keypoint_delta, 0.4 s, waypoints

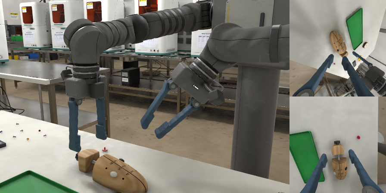R -145 275 666, -2 100 -1, 56 2 83, 78. L 20 229 630, -64 77 4, -76 -61 -23, 30. Camera 1160, 0 24 97, 100 0 0

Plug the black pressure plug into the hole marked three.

R498464499504501502504499502 L500500500500500501500501501
